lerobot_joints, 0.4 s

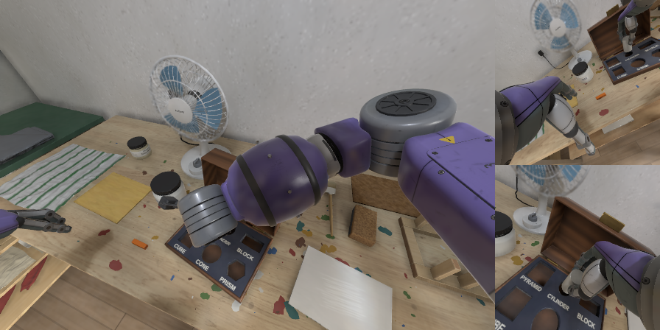R joints 108 8 -110 117 -131 95 -39, 402 53 245, 6 13 -99, 91 -42 0, 25, tips 16 26 124, 24 66 125, 7 65 125, -10 43 56. L joints 25 141 -59 137 66 13 33, 272 389 325, 0 0 -100, -96 29 0, 96, tips 15 12 123, 21 -106 124, 4 -106 125, -13 -107 122. Torso joints 483. Base. Head 0 43. Camera 142 0 671, 73 0 -68, 0 -100 0
{"right_j1.pos": 108.1, "right_j2.pos": 7.7, "right_j3.pos": -110.4, "right_j4.pos": 116.6, "right_j5.pos": -131.0, "right_j6.pos": 95.1, "right_j7.pos": -38.5, "right_grip.pos": 26, "right_thumb_x.pos": 16.0, "right_thumb_y.pos": 25.6, "right_thumb_z.pos": 124.4, "right_index_x.pos": 23.8, "right_index_y.pos": 66.0, "right_index_z.pos": 125.3, "right_middle_x.pos": 6.6, "right_middle_y.pos": 64.9, "right_middle_z.pos": 125.2, "right_ring_x.pos": -10.1, "right_ring_y.pos": 43.1, "right_ring_z.pos": 55.6, "left_j1.pos": 25.3, "left_j2.pos": 140.9, "left_j3.pos": -59.0, "left_j4.pos": 136.9, "left_j5.pos": 65.7, "left_j6.pos": 13.4, "left_j7.pos": 33.2, "left_grip.pos": 100, "left_thumb_x.pos": 15.1, "left_thumb_y.pos": 12.0, "left_thumb_z.pos": 123.1, "left_index_x.pos": 21.1, "left_index_y.pos": -105.7, "left_index_z.pos": 124.2, "left_middle_x.pos": 4.0, "left_middle_y.pos": -106.2, "left_middle_z.pos": 125.3, "left_ring_x.pos": -12.5, "left_ring_y.pos": -106.9, "left_ring_z.pos": 121.6, "t1.pos": 483.0, "forward.pos": 0.0, "left.pos": 0.0, "turn_left.pos": 0.0, "pan.pos": 0.1, "tilt.pos": 43.1}

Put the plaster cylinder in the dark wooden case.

{"right_j1.pos": 106.7, "right_j2.pos": 7.9, "right_j3.pos": -112.1, "right_j4.pos": 115.1, "right_j5.pos": -133.2, "right_j6.pos": 93.5, "right_j7.pos": -38.5, "right_grip.pos": 11, "right_thumb_x.pos": 16.5, "right_thumb_y.pos": 40.6, "right_thumb_z.pos": 120.2, "right_index_x.pos": 22.6, "right_index_y.pos": 58.6, "right_index_z.pos": 123.3, "right_middle_x.pos": 6.3, "right_middle_y.pos": 58.8, "right_middle_z.pos": 122.9, "right_ring_x.pos": -10.1, "right_ring_y.pos": 42.9, "right_ring_z.pos": 55.8, "left_j1.pos": 25.3, "left_j2.pos": 140.9, "left_j3.pos": -59.0, "left_j4.pos": 136.8, "left_j5.pos": 65.7, "left_j6.pos": 13.4, "left_j7.pos": 33.2, "left_grip.pos": 100, "left_thumb_x.pos": 15.1, "left_thumb_y.pos": 12.0, "left_thumb_z.pos": 123.1, "left_index_x.pos": 21.1, "left_index_y.pos": -105.7, "left_index_z.pos": 124.2, "left_middle_x.pos": 4.0, "left_middle_y.pos": -106.2, "left_middle_z.pos": 125.3, "left_ring_x.pos": -12.5, "left_ring_y.pos": -106.9, "left_ring_z.pos": 121.6, "t1.pos": 483.0, "forward.pos": 0.0, "left.pos": -0.2, "turn_left.pos": 0.0, "pan.pos": 0.1, "tilt.pos": 43.1}
